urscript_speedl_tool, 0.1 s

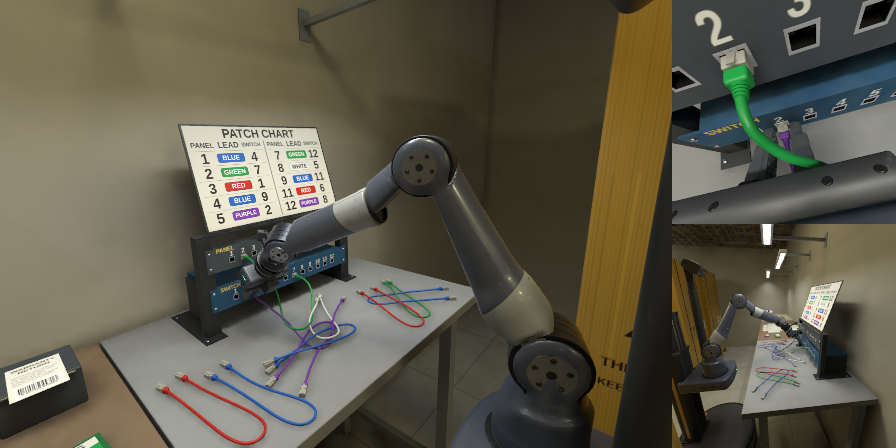R -232 358 806, -51 72 48, 68 0 73, 17. Base. Camera 1298, -1 22 97, 100 3 0

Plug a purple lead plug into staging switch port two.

speedl(in_tool([-0.025, 0.000, -0.016, 0.00, 0.00, 0.00]), a=5)
rq_move(215)
set_base([0.000, 0.000, 0.00])
